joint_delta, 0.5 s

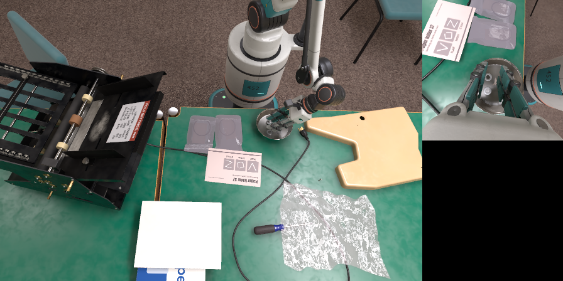R joints -24 27 157 -32 106 114, 422 35 85, -5 -57 -82, -100 8 0, 30. Torso joints 10. Camera 1022 -216 1078, -46 0 -89, -2 100 1

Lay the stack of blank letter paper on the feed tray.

R524532443450534348504
